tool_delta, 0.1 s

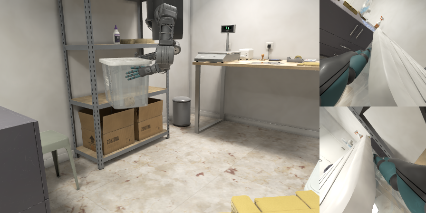R -288 207 2119, 10 30 -95, -99 11 -7, 29, tips 55 104 74, 27 143 97, 4 154 102, -18 145 98. L -171 208 1840, -60 29 75, 75 -11 65, 28, tips 52 -106 73, 26 -144 96, 4 -153 101, -18 -145 98. Base. Camera 1101, 0 24 97, 100 2 0

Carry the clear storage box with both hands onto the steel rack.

R505496511505495494518t521482508i500500500m500500500r500500500 L505504509496495504517t523517507i500500500m499500500r500499499 B511486427
